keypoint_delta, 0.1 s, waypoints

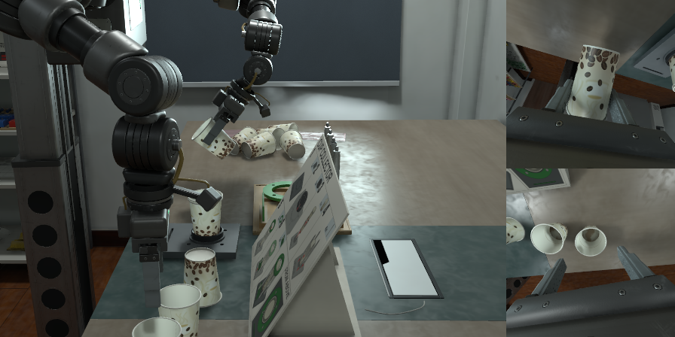R -148 449 803, -1 100 0, 10 0 -99, 90. L -117 439 1521, -61 79 -5, 7 0 -100, 59. Base. Camera 625, 0 33 94, 100 1 0

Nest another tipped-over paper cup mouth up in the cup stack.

R501501500498499500499500500 L514507463489466462455466446 B500500500
